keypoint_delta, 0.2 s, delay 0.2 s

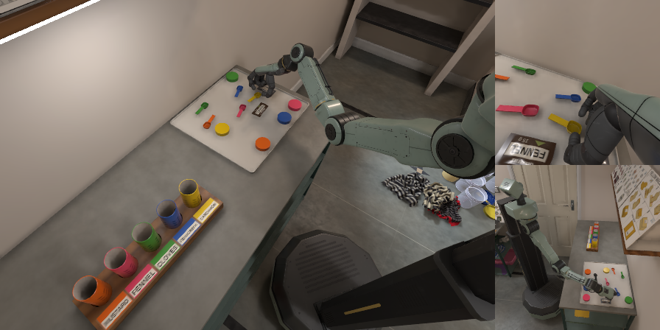R 81 801 930, -21 96 -21, -73 -1 69, 22, tips 22 27 129, 23 85 130, 8 52 90, -13 48 80. Base. Camera 822, 3 83 56, 100 -4 0

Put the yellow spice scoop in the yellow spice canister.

R500520501504500496498500503t500500500i500500500m500500500r500500500 B500500500
